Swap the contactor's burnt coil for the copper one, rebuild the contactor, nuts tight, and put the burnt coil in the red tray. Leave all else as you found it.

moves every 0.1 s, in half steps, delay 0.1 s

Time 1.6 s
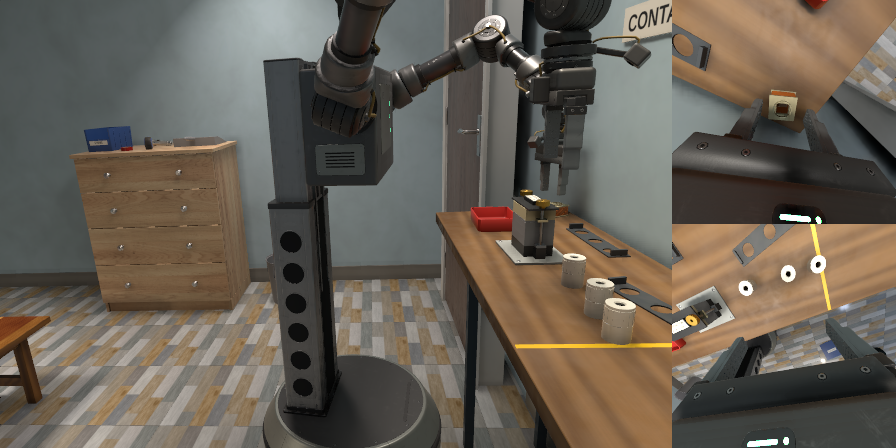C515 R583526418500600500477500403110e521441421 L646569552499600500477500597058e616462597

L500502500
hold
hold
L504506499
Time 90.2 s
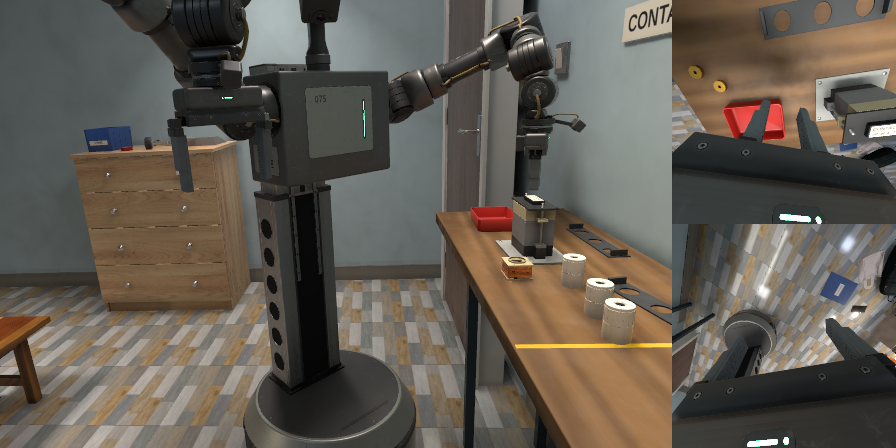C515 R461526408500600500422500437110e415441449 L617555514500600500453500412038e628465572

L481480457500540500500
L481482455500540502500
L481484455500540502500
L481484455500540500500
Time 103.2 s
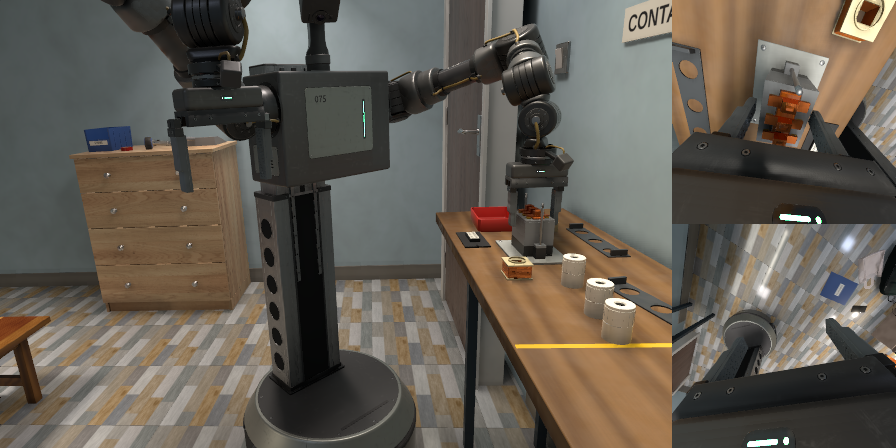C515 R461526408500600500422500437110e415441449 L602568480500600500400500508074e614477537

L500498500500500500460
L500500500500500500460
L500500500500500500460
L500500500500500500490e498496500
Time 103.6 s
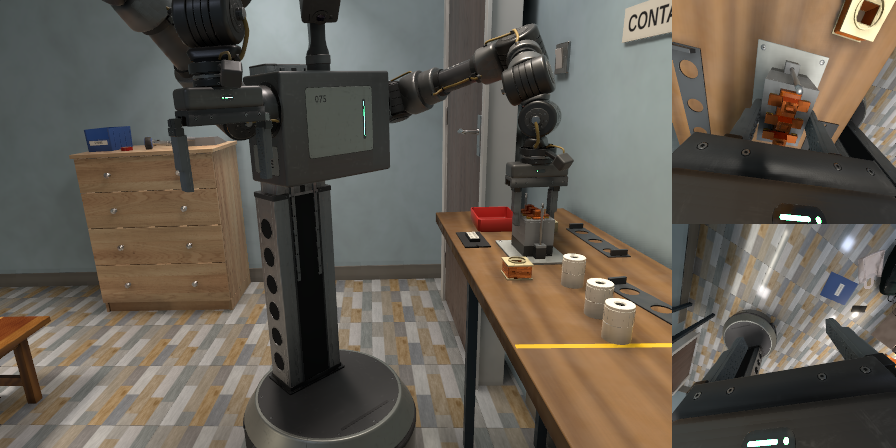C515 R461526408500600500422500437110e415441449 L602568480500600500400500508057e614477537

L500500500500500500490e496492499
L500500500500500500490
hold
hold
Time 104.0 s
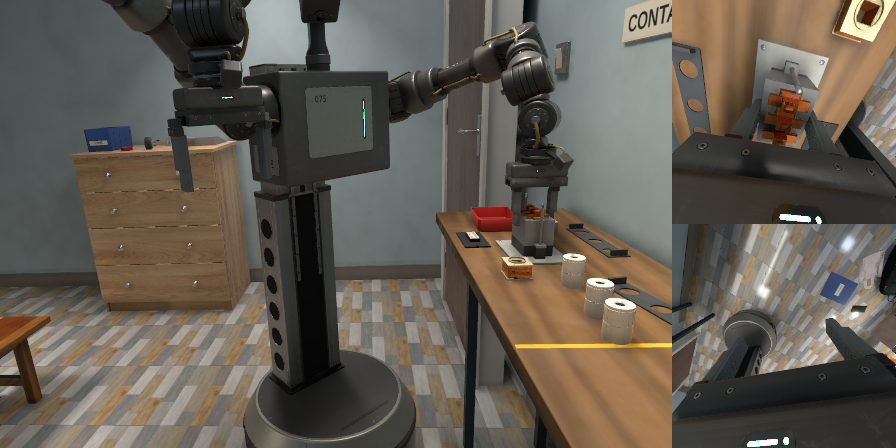C515 R461526408500600500422500437110e415441449 L602568480500600500400500508057e613476536

hold
hold
L500478500
L500454500
L500432500
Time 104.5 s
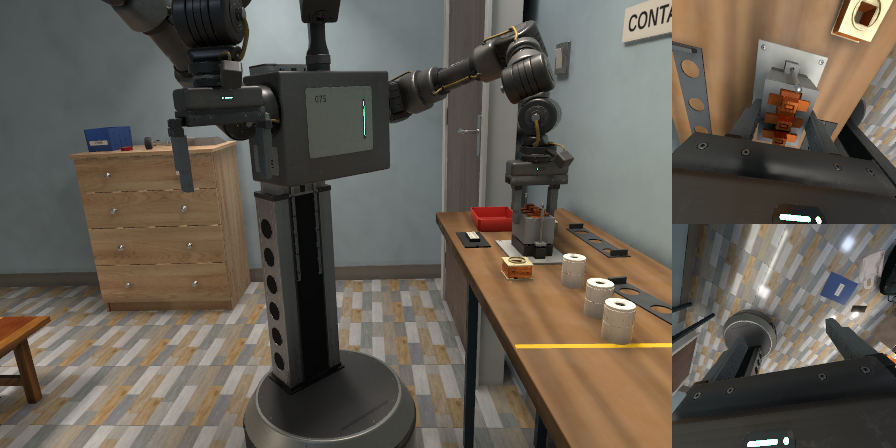C515 R462526408500600500422500437110e415441449 L602564480500600500400500508057e613473537

L500426502
L500424502
L500426500e481446512
L500436500e475446509
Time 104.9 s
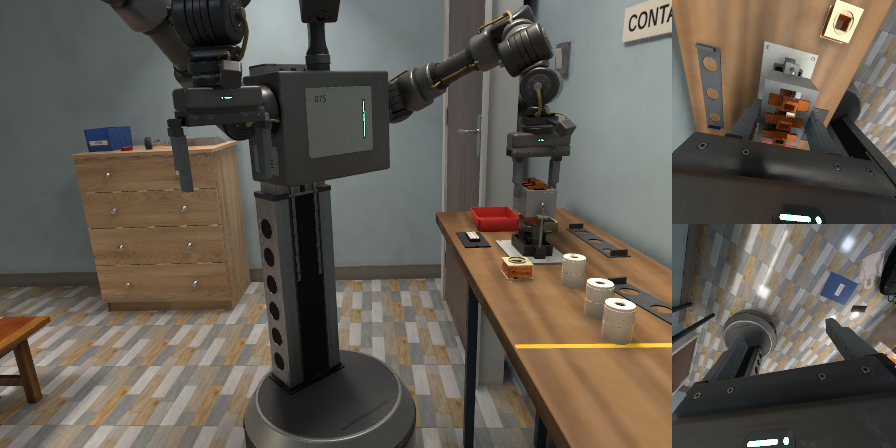C515 R461526408500600500422500437110e415441449 L602551480500600500400500508057e611466539

L502450500e480458508
L516472502e492480508
L534490503e502494509
L544500506
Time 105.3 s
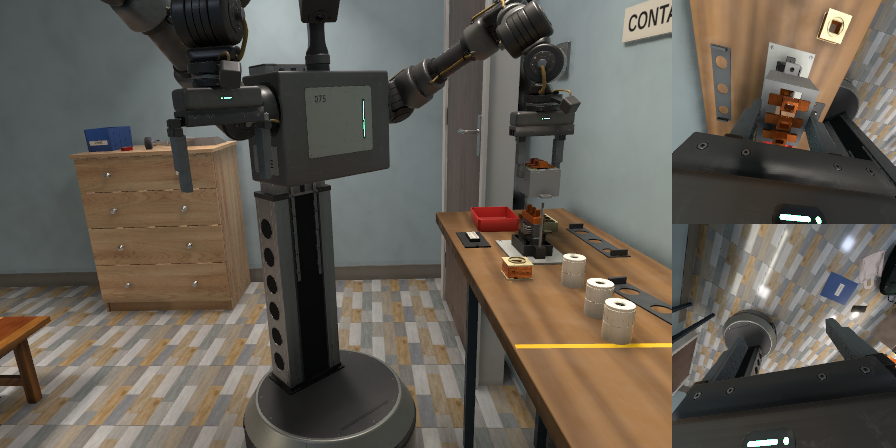C515 R461526408500600500422500437110e415441449 L605542480500600500400500508057e608458541

L544500506
L544500506
L542500505
L540504505
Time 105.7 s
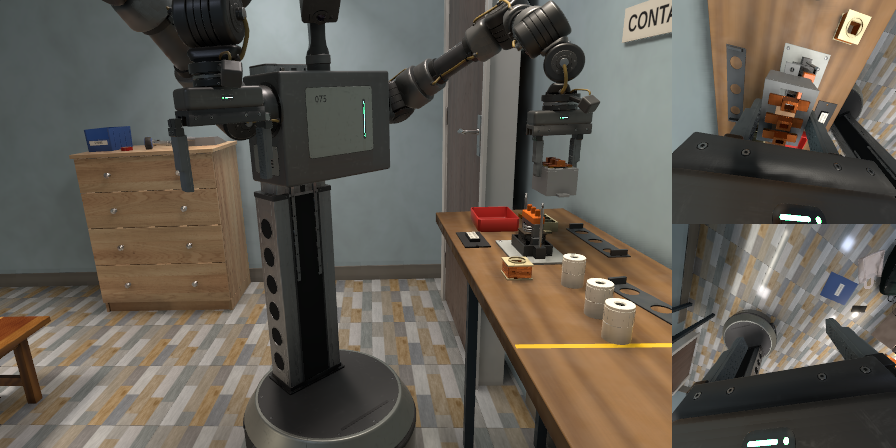C515 R461526408500600500422500437110e415441449 L614542481500600500400500508057e609459543

L538512504
L536522504
L532528505
L524532503
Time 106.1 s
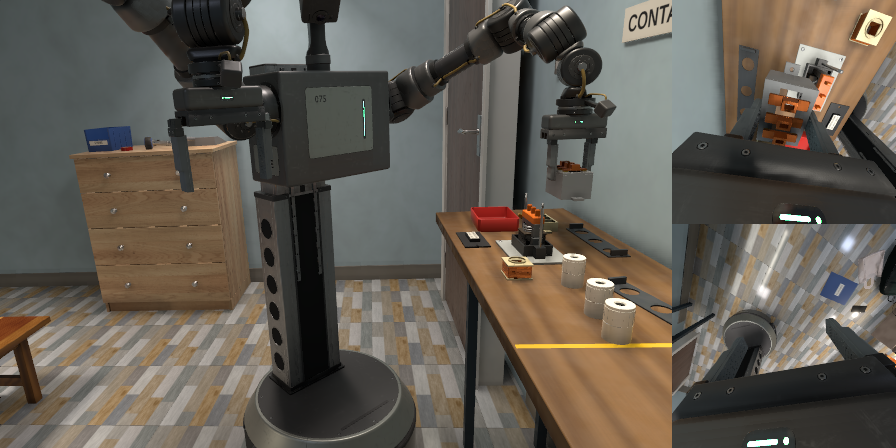C515 R462526408500600500422500437110e415441449 L621546482500600500400500508057e611461543

L520536502
L516538502
L512542503
L508540502
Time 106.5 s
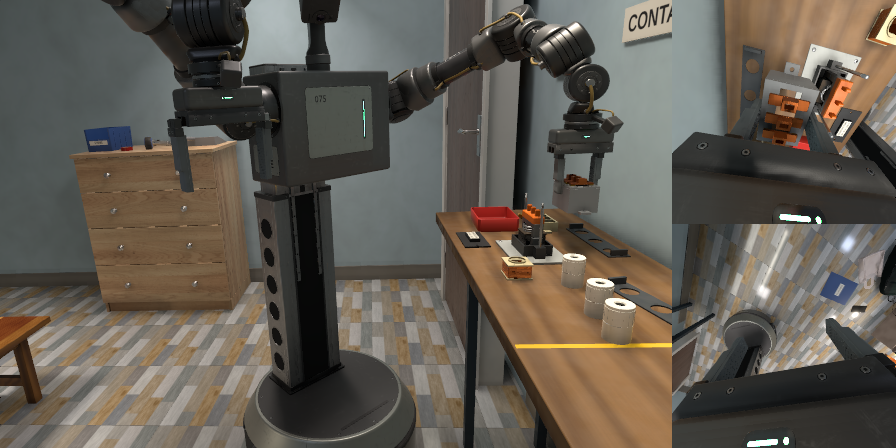C515 R461526408500600500422500437110e415441449 L625553482500600500400500508057e613466542

L506542501
L506540501
L504542501
L504540501
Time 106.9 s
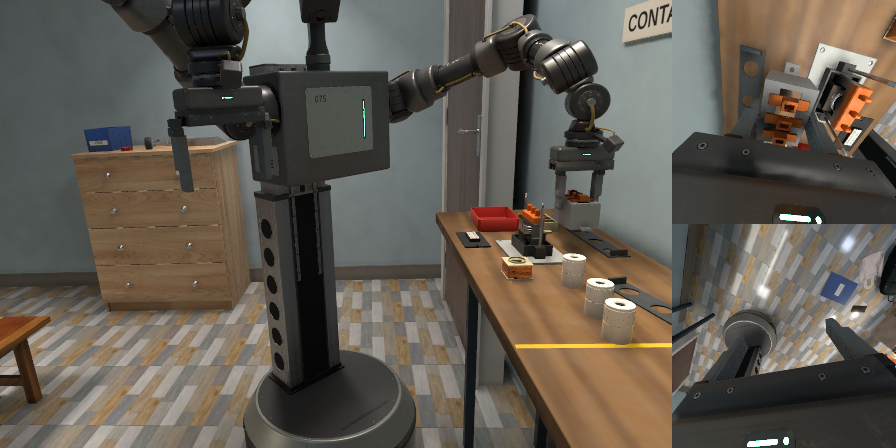C515 R461526408500600500422500437110e415441449 L626563483500600500400500508057e616473541

L502542500
L502542500
L500540500e511536498
L500534500
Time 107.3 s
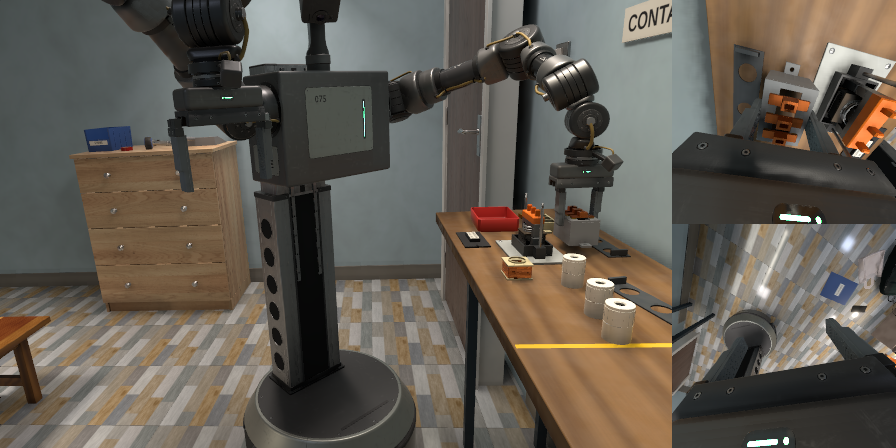C515 R461526408500600500422500437110e415441449 L627571483500600500400500508057e617477540

L500526502
L500514502
hold
hold
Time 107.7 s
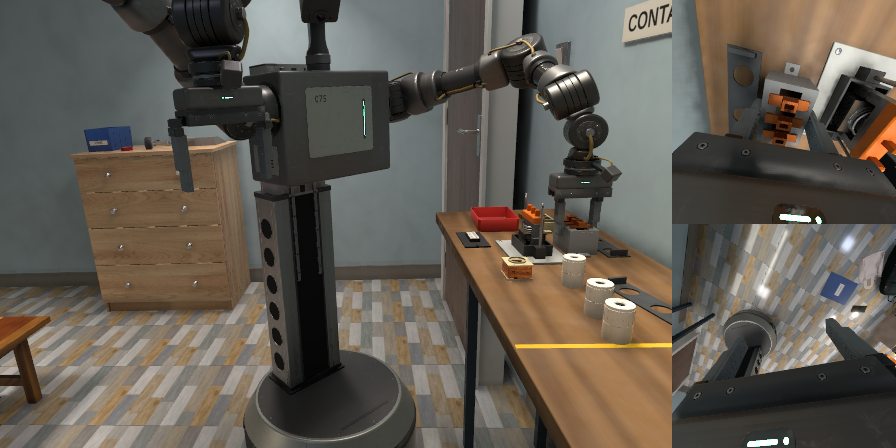C515 R461526408500600500422500437110e415441449 L627575483500600500400500508057e618482540

hold
L500502500500500500517
hold
hold
hold
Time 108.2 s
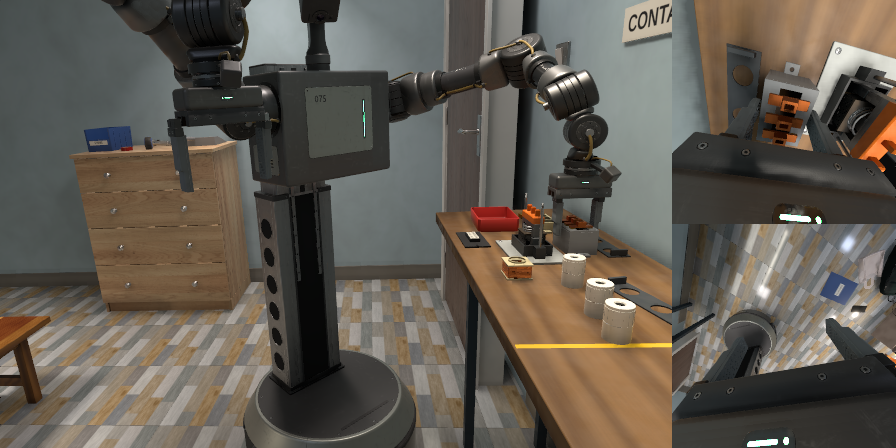C515 R461526408500600500422500437110e415441449 L627576483500600500400500508074e618482540

L500496500
L500478500
L500454500
L500430500
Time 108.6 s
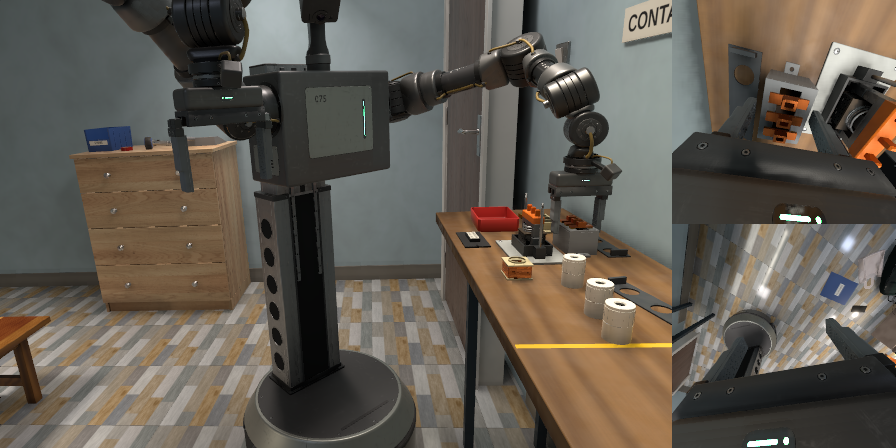C515 R462526408500600500422500437110e415441449 L627571483500600500400500508074e618479540

L494420501500500500480
L472424498
L442440493
L416466490
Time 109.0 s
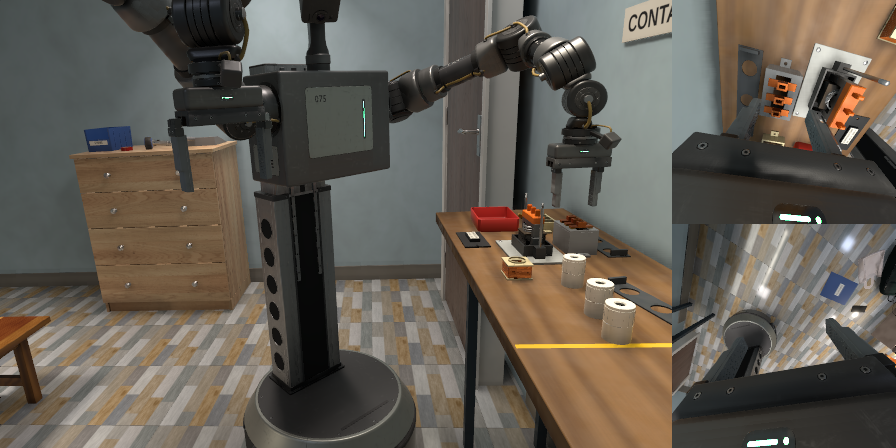C515 R462526408500600500422500437110e415441449 L623558482500600500400500508056e616472542

L406490489
L414510491
L432524493
L460546497
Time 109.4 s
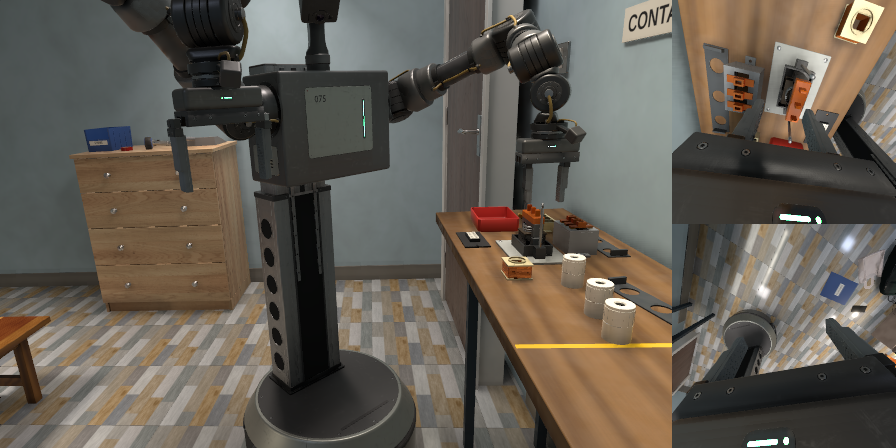C515 R461526408500600500422500437110e415441449 L604557480500600500400500508054e612470539

L484564498
L500566500
L502554500
L500530500
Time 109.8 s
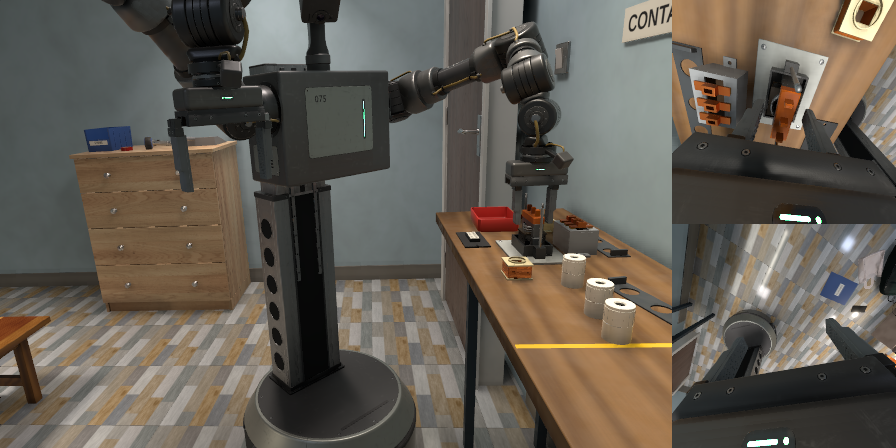C515 R462526408500600500422500437110e415441449 L602568480500600500400500508054e613476537

hold
hold
L502498500500500500460
L502498500500500500460
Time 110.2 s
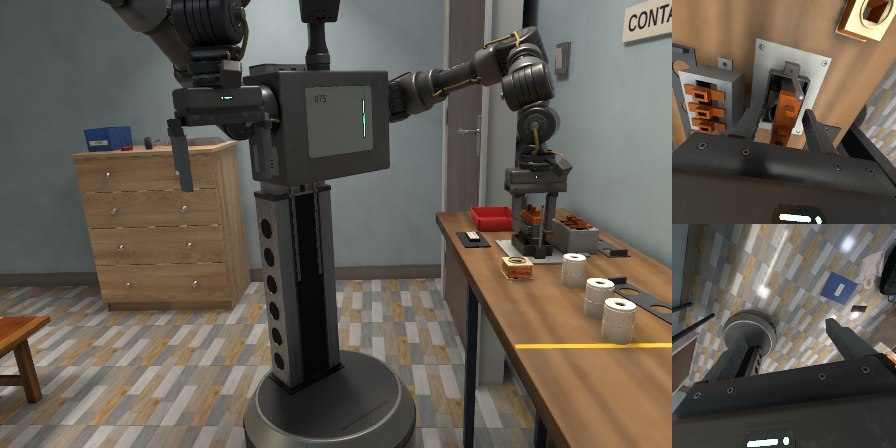C515 R461526408500600500422500437110e415441449 L602571480500600500400500508054e614478536

L500500500500500500460
hold
L500500500500500500461
hold
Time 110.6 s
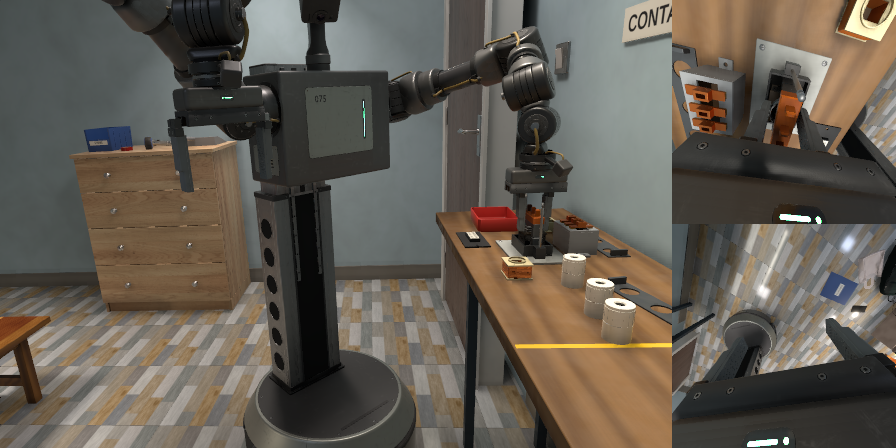C515 R461526408500600500422500437110e415441449 L602571480500600500400500508037e614478536

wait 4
L500474500
L500444500
L498410500
L495392497e478428516
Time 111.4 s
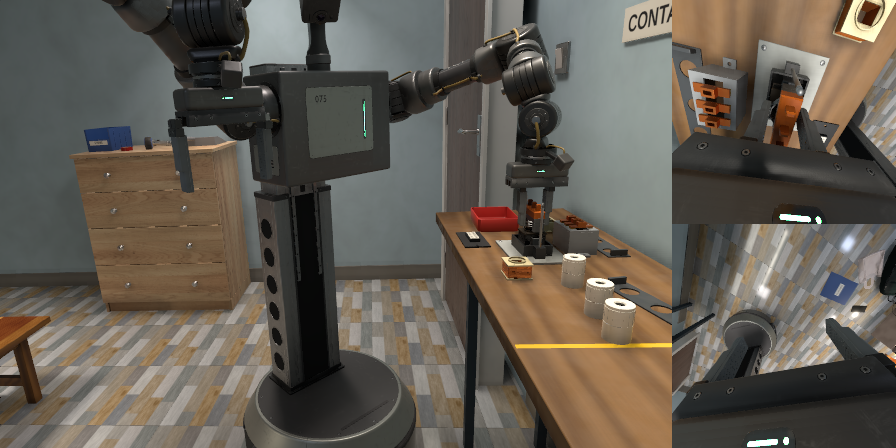C515 R462526408500600500422500437110e415441449 L602564480500600500400500508037e613472538

L490388490e466424507
L484402482e453426498
L475446472e453456481
L471488465e462490469
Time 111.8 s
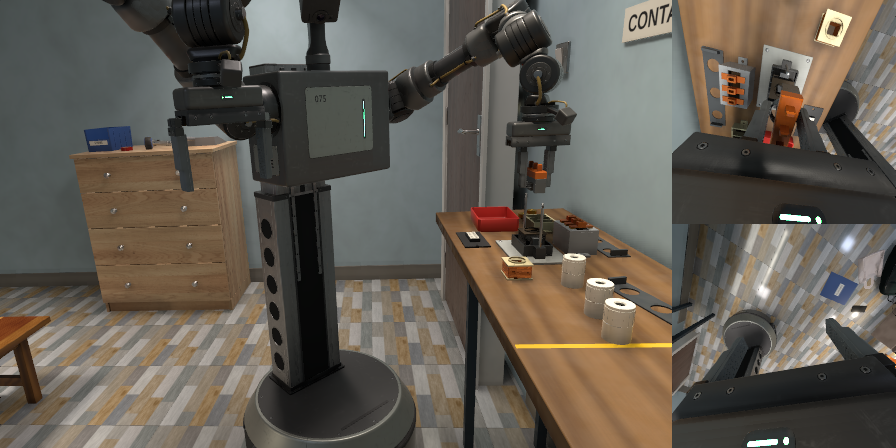C515 R461526408500600500422500437110e415441449 L600543477500600500400500508037e605459537

L469518462e471514463
L471528463
L471532465
L469530464
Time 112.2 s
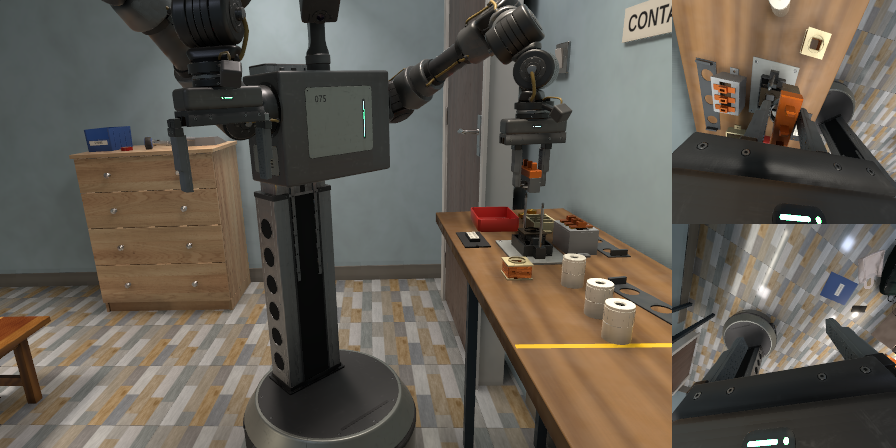C515 R461526408500600500422500437110e415441449 L594546471500600501400500508037e600461531

L471530465
L471530465
L474530470
L477530472
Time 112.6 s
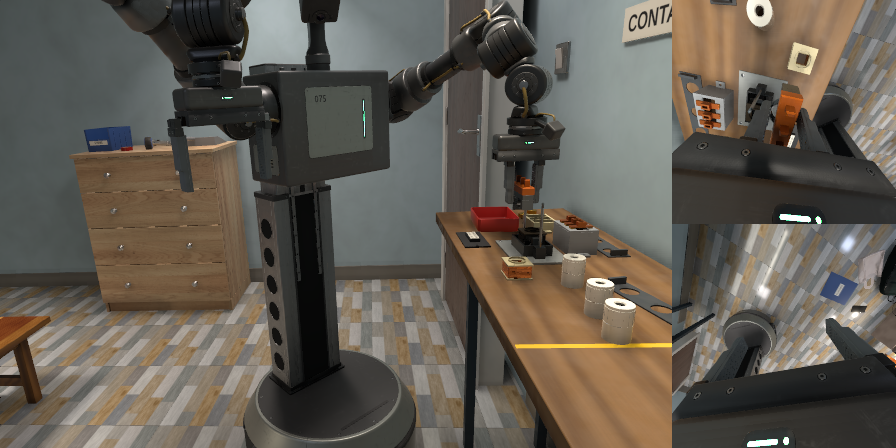C515 R461526408500600500422500437110e415441449 L588553463500600501400500508037e593468522

L480530477
L484530482
L487530487
L492526490
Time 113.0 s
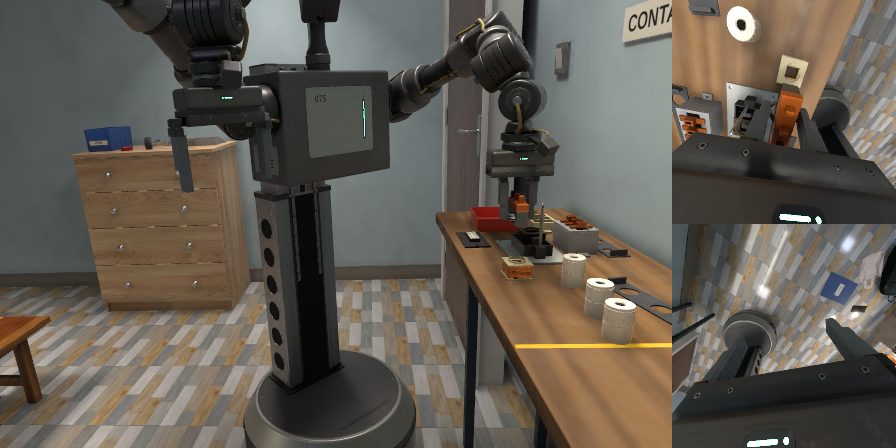C515 R461526408500600500422500437110e415441449 L584559459500600500400500508037e590472519

L497514495
hold
hold
L500498502
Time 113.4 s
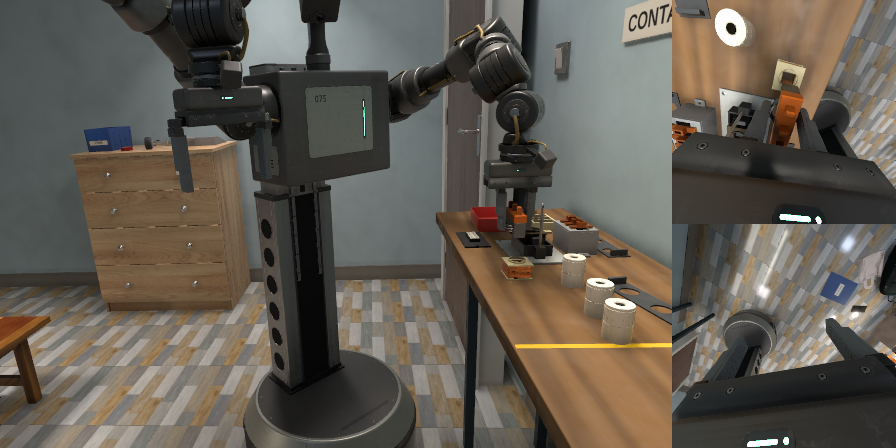C515 R462526408500600500422500437110e415441449 L583563457500600500400500508037e589475517

hold
L500506492500502500500
L498518479
L497526469498502500500
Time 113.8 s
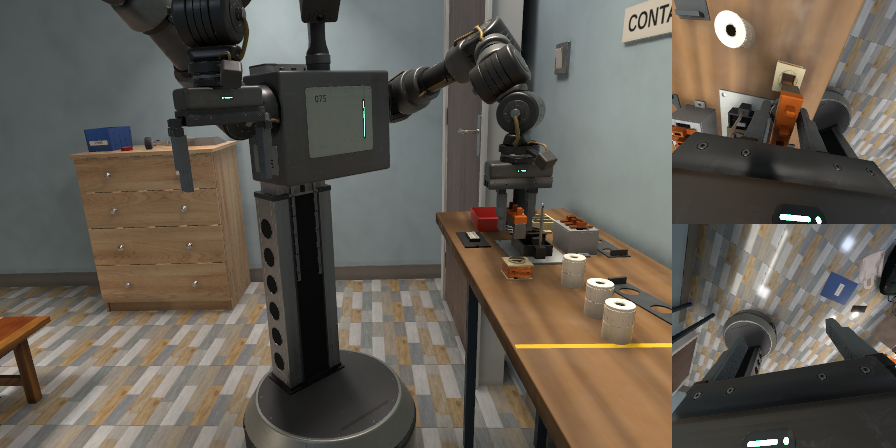C515 R462526408500600500422500437110e415441449 L583564455500600500400500509037e587477516

L496530464
L498528471
L499526485
L501524496
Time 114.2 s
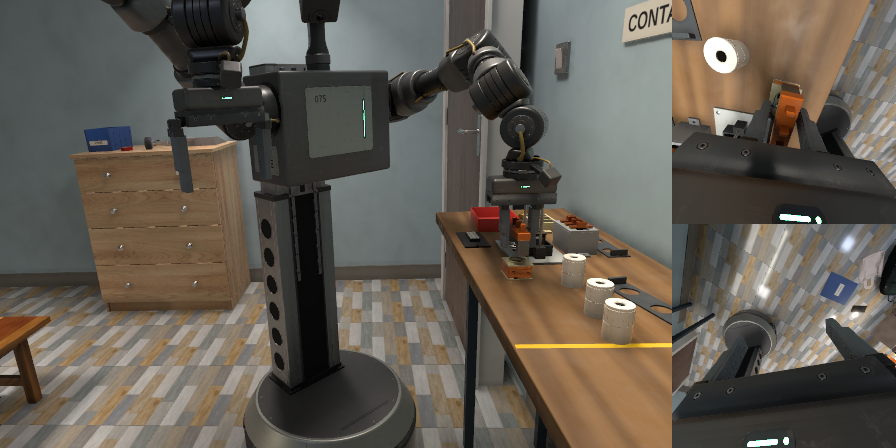C515 R461526408500600500422500437110e415441449 L582571450500600500400500509037e582483511

L502522502500500500500
L500522502
L500520500
L500514500
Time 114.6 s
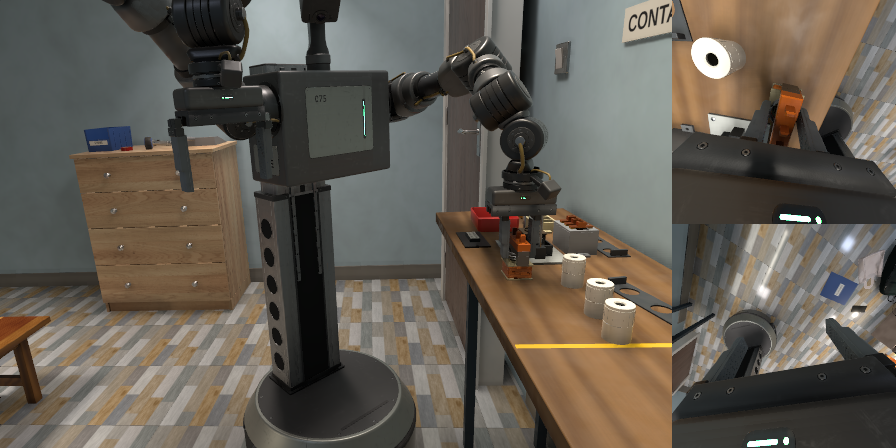C515 R462526408500600500422500437110e415441449 L583575450500600500400500509037e582486511

L500506500
hold
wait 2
L500500500
L500500500500500500517
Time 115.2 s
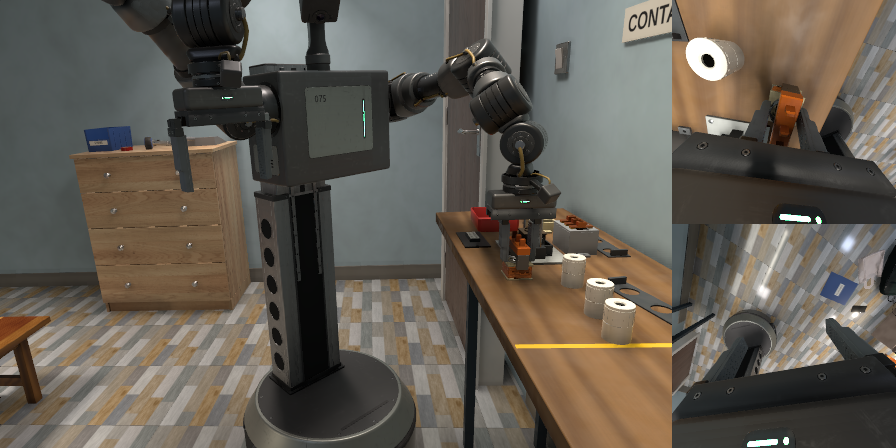C515 R461526408500600500422500437110e415441449 L583576450500600500400500509037e581487510

hold
hold
hold
L500496500
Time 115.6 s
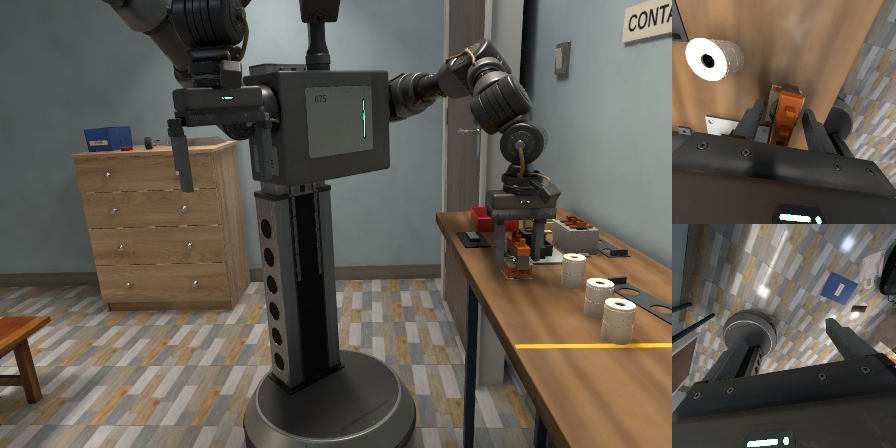C515 R461526408500600500422500437110e415441449 L583576450500600500400500509054e581487510

L500478502
L500454502
L500430502
L503416505500500500503
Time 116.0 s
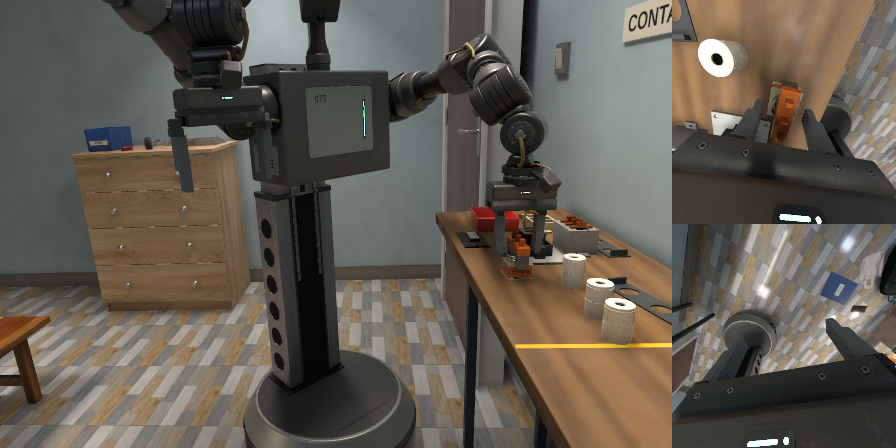C515 R462526408500600500422500437110e415441449 L583568450500600500400500509054e581481512

L516416522
L529422545
L543440567
L554456582
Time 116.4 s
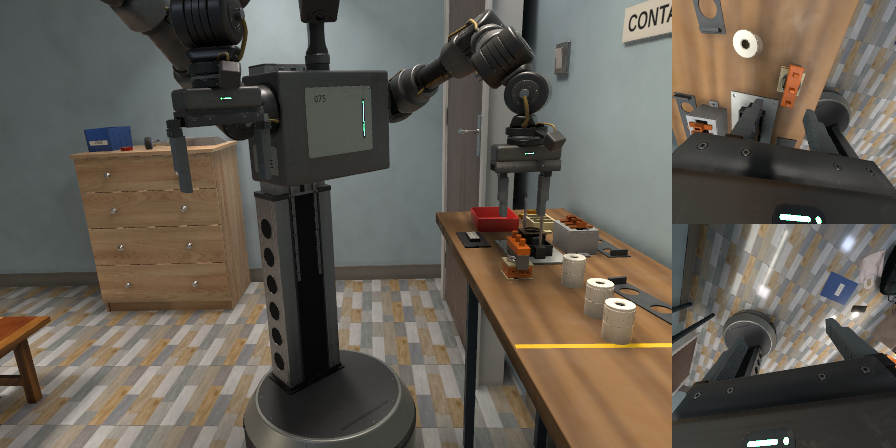C515 R461526408500600500422500437110e415441449 L586554456500600499400500509057e585472516

L558476589
L556496588502498500500
L546532578
L536566559
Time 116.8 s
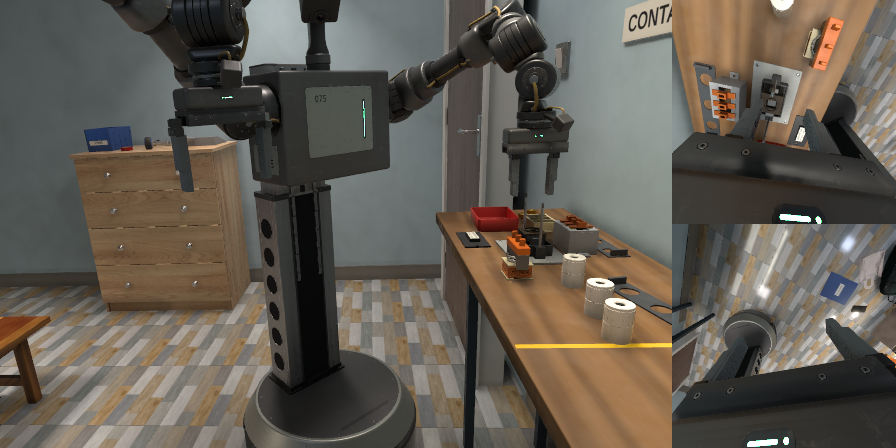C515 R461526408500600500422500437110e415441449 L599552475500600500400500508057e606465534

L524592538
L514600520500498500500
L505586507
L500562502
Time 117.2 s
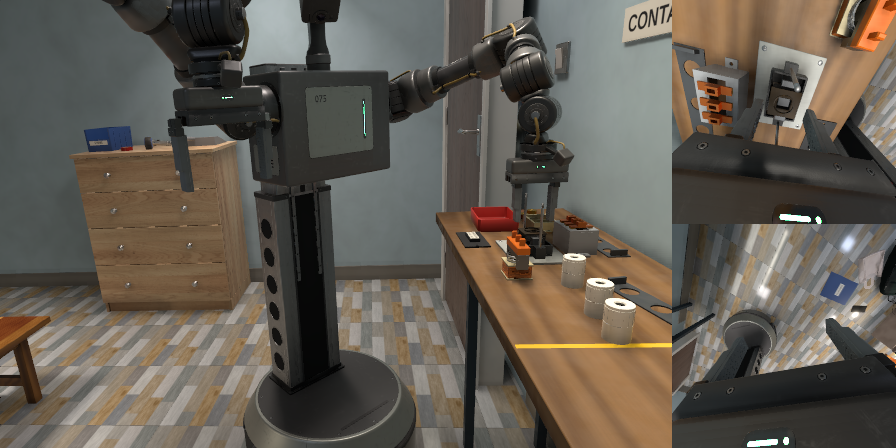C515 R462526408500600500422500437110e415441449 L602568480500600500400500507057e612473536

L500532502
hold
hold
L500498500500500500460
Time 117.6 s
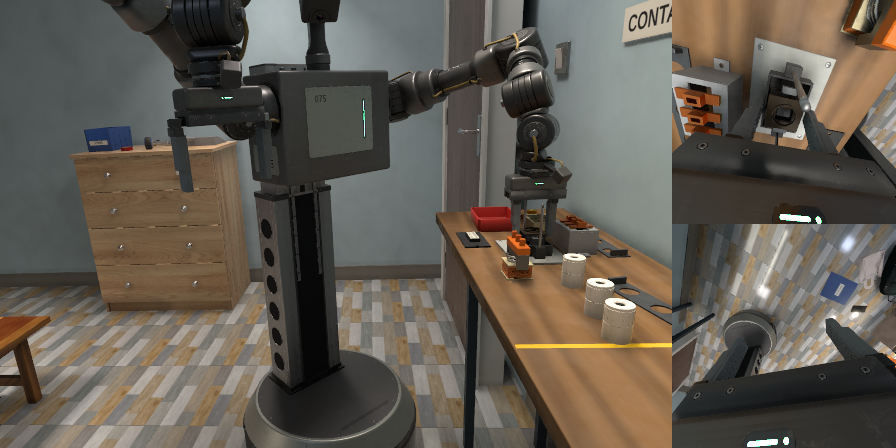C515 R461526408500600500422500437110e415441449 L602574480500600500400500507057e613479535

L500500500500500500460
L500500500500500500460
L500500500500500500460
L500500500500500500490
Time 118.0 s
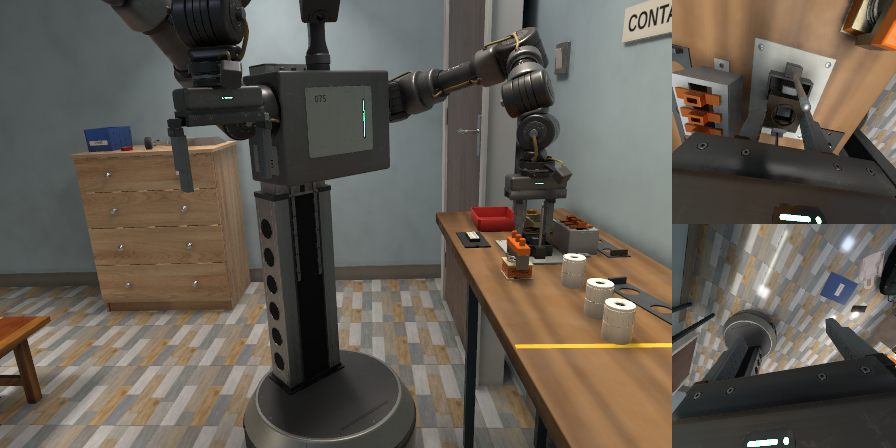C515 R461526408500600500422500437110e415441449 L602574480500600500400500507045e613479535

L500500500500500500490
L500500500500500500490
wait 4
L500476500
L500452500
L500424500
L499408504
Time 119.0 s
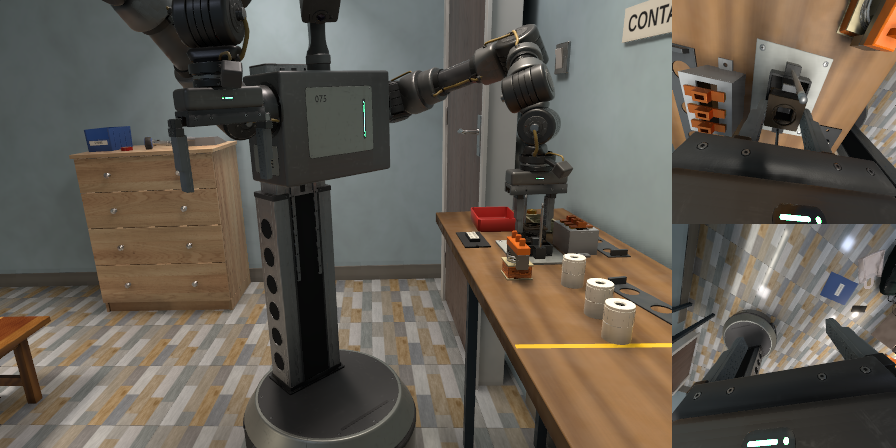C515 R462526408500600500422500437110e415441449 L602570480500600500400500507045e613476536

L499396514
L499398531
L500420557
L498450582500502502500
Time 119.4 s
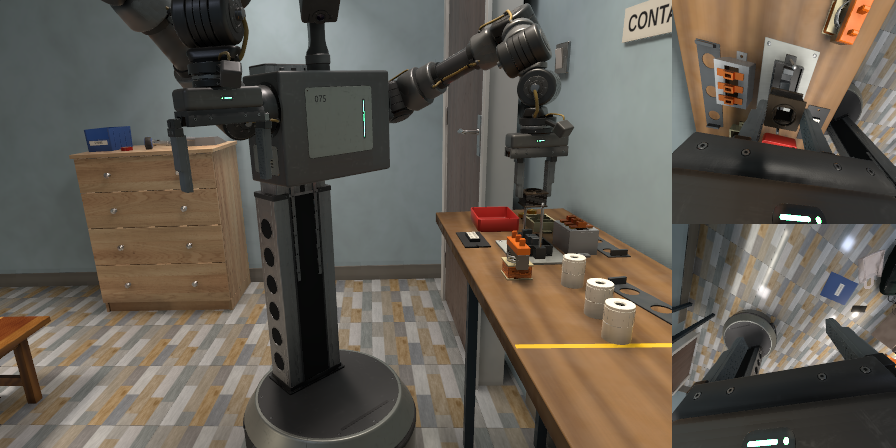C515 R461526408500600500422500437110e415441449 L602551483501600500400501507045e612464542

L498484600
L498510608e544496586
L498524612502500500500
L495528614
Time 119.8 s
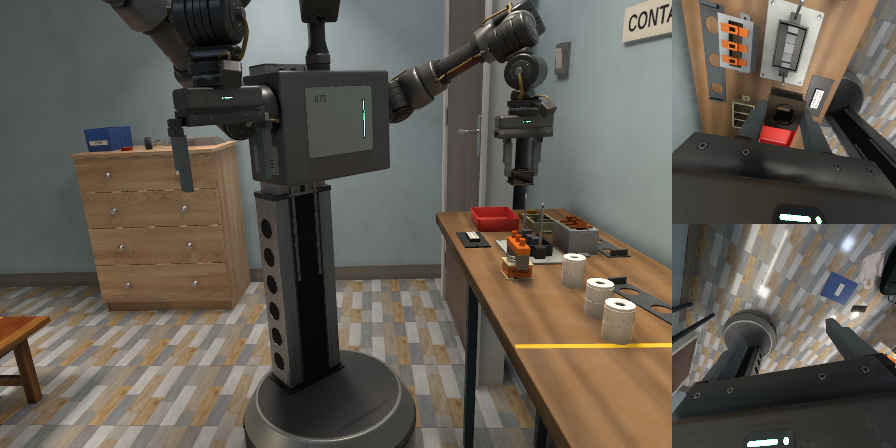C515 R462526408500600500422500437110e415441449 L602545501500600499400500508045e620459559

L496532610
L497540608
L498554600
L497566587e529542554
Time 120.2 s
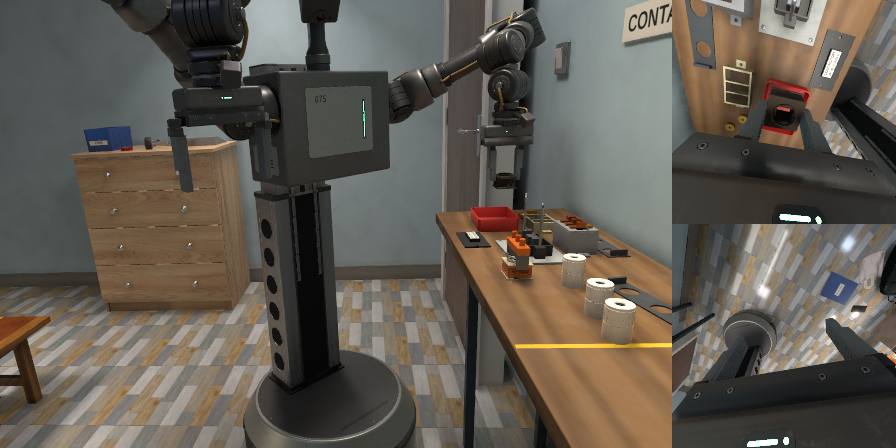C515 R461526408500600500422500437110e415441449 L601552524500600499400500508045e629463575

L498566557e521540527
L497554530500502500500
L498532510
hold
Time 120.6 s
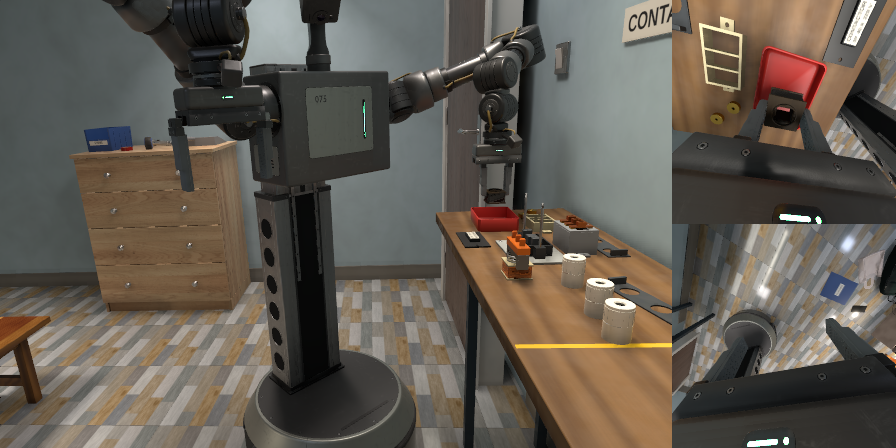C515 R462526408500600500422500437110e415441449 L601565537500600500400500508045e633472583

L500500500
hold
hold
L499504494
